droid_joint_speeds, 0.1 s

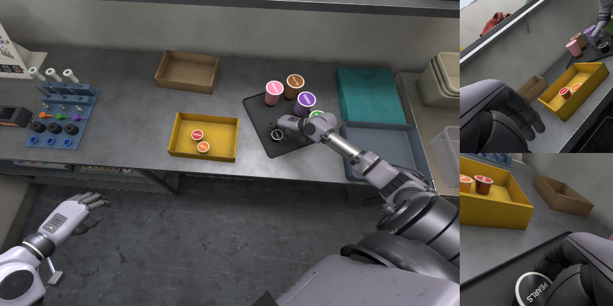R joints -15 43 93 68 -40 -18, 402 -442 873, 3 25 -97, 98 16 7, 40, tips 15 18 124, 23 74 126, 5 73 125, -13 67 122, -33 69 109. L joints 5 33 119 72 -76 -37, 467 241 1079, 15 -26 -95, -48 83 -30, 30, tips 15 -24 124, 22 -70 126, 5 -69 126, -13 -70 121, -33 -70 109. Torso joints 598. Base. Head -36 69. Camera 205 -33 1685, 29 -21 -93, -59 -81 0

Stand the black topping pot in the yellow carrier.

[-0.02, 0.02, 0.05, -0.03, 0.00, 0.07, 0.75, 0.000, 0.000, 0.000, 0.000, 0.000, 0.000, 0.000, -0.018, -0.002, 0.000, 0.000, 0.000, 0.000, 0.000, 0.000, 0.00, 0.00, 0.00, 0.00, 0.00, 0.00, 0.69, 0.000, 0.000, 0.000, 0.000, 0.000, 0.000, 0.000, 0.000, 0.000, 0.000, 0.000, 0.000, 0.000, 0.000, 0.000, 0.000, 0.000, 0.000, 0.00, 0.00, 0.00]
